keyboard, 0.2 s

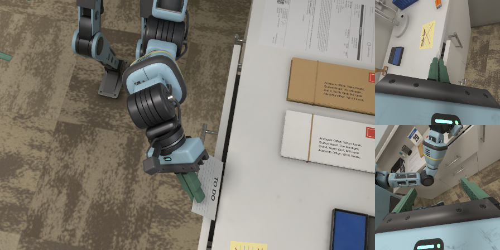R -331 720 480, 83 54 -9, -35 40 -84, 110. L 17 875 187, 41 64 -65, -76 63 14, 2. Camera 945, 0 93 36, 100 0 0

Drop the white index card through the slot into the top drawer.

L> d1 w2 i1 j8 z2
